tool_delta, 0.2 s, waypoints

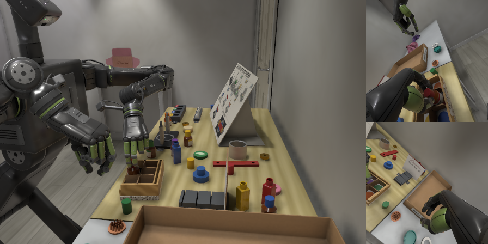R -195 282 534, 0 100 1, 100 0 -2, 12, tips 15 33 125, 23 60 125, 6 60 126, -10 40 66, -21 39 60. L -168 398 784, 3 99 -14, -17 14 97, 17, tips 15 -30 124, 24 -62 125, 7 -62 125, -10 -43 56, -22 -42 51. Base. Camera 1306, -1 33 94, 100 3 0

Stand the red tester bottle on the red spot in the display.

R500500500499500500501t500499500i500501500m500500500r500500499l500500499 L501501508500500500513t500507500i500492500m500493500r500501502l501501501 B500500500
